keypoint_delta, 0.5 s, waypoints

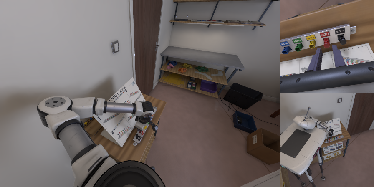R 1 605 330, -15 99 8, -47 0 -88, 28. Base. Camera 682, 0 66 75, 100 0 0

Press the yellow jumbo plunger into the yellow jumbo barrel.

R407338506500501501501501501 B500500500
